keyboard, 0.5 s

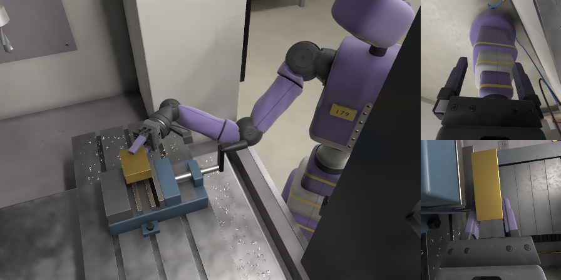R -182 642 535, -41 -1 -91, 0 -100 1, 30. L 349 848 485, 0 100 0, -90 0 44, 68. Camera 1210, 0 74 67, 100 0 0

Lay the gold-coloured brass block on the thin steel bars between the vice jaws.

R> a3 f3 s1 x30
